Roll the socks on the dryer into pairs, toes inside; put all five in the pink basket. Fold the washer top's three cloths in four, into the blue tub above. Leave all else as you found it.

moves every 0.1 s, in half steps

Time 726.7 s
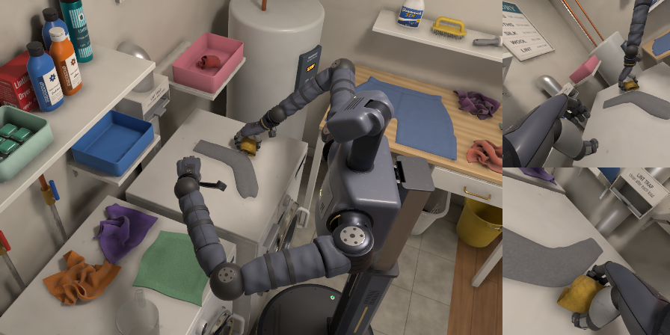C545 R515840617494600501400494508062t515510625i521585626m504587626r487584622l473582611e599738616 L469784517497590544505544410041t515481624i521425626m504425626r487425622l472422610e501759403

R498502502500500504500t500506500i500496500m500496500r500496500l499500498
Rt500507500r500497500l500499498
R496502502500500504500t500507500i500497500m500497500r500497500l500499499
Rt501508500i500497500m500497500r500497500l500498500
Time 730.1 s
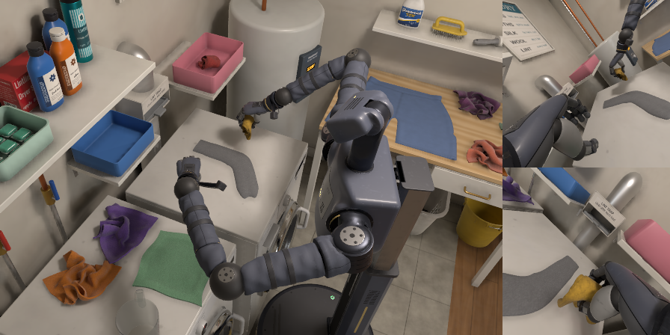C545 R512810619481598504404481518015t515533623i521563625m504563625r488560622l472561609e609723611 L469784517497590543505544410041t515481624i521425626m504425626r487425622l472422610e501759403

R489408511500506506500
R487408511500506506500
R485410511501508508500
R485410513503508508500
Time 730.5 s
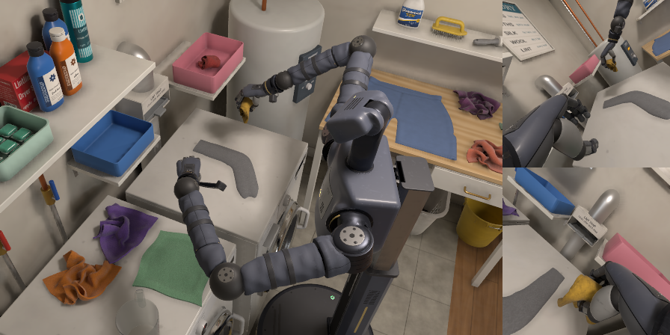C545 R509790622476597506406476523015t515533623i521563625m504563625r488560622l472561609e609707604 L469784517497590543505544410041t515481624i521425626m504425626r487425622l472422610e501759403

R483410517503508508500
R477412520501508508500
R472416522503508508500
R468420524503510508500
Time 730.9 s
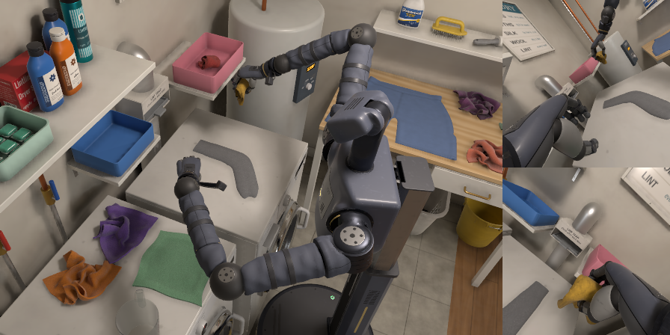C545 R503771626471595509409470528015t515533623i521563625m504563625r488560622l472561609e603691595 L469784517497590543505544410041t515481624i521425626m504425626r487425622l472422610e501759403

R466420529503512508500
R462422533503512508500
R455430535502510506500
R449438538502510506500e440478470
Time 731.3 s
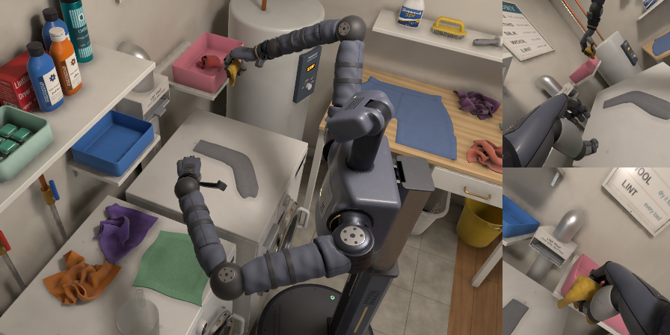C545 R494754634468594514413465535015t515533623i521563625m504563625r488560622l472561609e590679584 L469784517497590544505544410041t515481624i521425626m504425626r487425622l472422610e501759403

R445450538502510506500e456500495
R447466542502510506500e452508506
R443484546502510504500e441514510
R437498547500508502500
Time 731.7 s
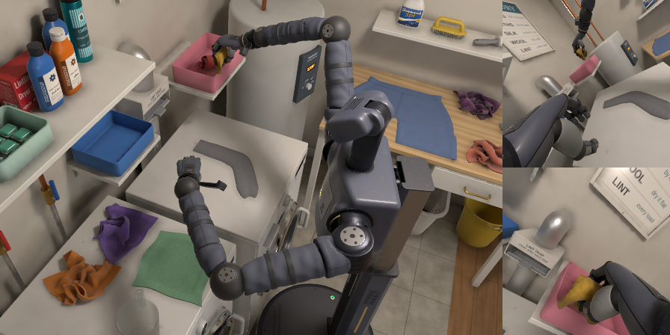C545 R481748643466593517417462541015t515533623i521563625m504563625r488560622l472561609e577680583 L469784518497590543505544410041t515481624i521425626m504425626r487425622l472422610e501759403

R429508547500506502500
R425512550502506502500e423542522
R425512550e430550525
R431512549500504504500
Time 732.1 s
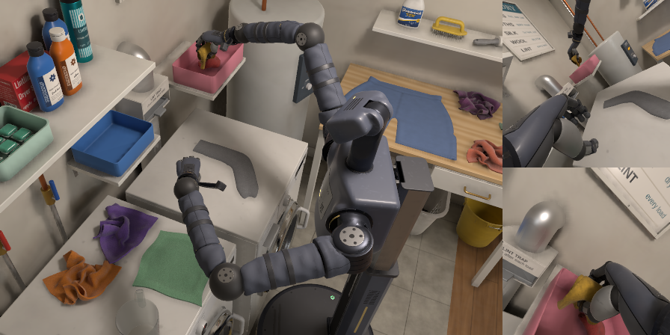C545 R464751654467593518418462543015t515533623i521562625m504563625r488560622l472561609e559688586 L469784517497590544505544410041t515481624i521425626m504425626r487425622l472422610e501759403

R443512542500504504500
R454510531502504502500e453546512
R469506518e475532510
R489500509
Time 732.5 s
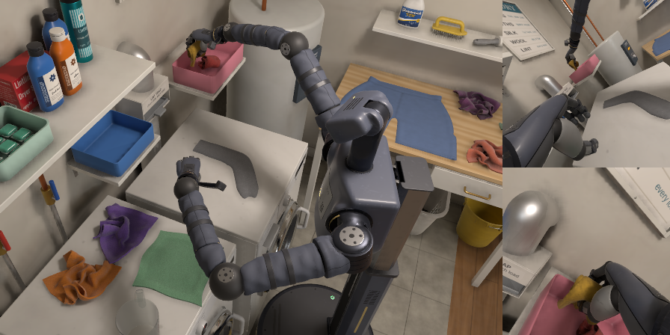C545 R455753660466592519419461545015t515533623i521562625m504563625r488560622l472561609e547698588 L469784517497590543505544410041t515481624i521425626m504425626r487425622l472422610e501759403

hold
hold
hold
R500500498
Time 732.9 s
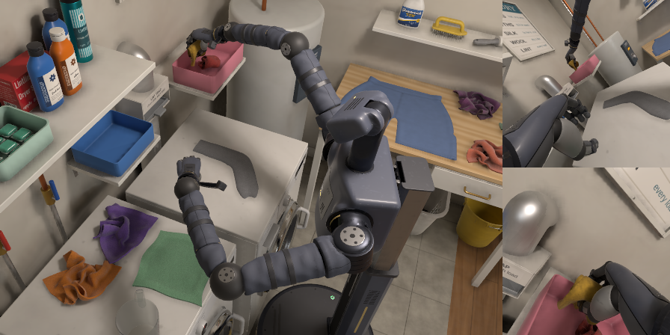C545 R455753660466592520420461545015t515533623i521562625m504563625r488560622l472561609e547698589 L469784517497590544505544410041t515481624i521425626m504425626r487425622l472422610e501759403

hold
hold
hold
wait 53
R496518504
